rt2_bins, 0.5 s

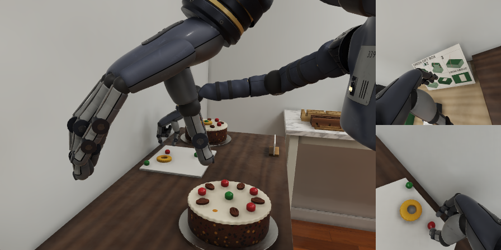R 643 -438 58, 0 1 -100, 98 17 0, 16, tips 15 25 124, 15 69 126, 6 44 74, -10 40 66, -21 39 60. L 458 405 330, 0 0 -100, -95 -31 0, 96, tips 15 12 123, 21 -106 124, 4 -106 125, -13 -107 122, -28 -104 102. Base. Camera 371 680 440, 16 -95 -26, -98 -17 1

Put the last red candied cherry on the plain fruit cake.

0 130 124 122 128 128 128 212 128 128 128 128 128 128 128 128 128 128 128 128 128 128 128 128 128 128 128 128 128 0 128 128 128 128 128 128 128 128 128 128 128 128 128 128 128 128 128 128
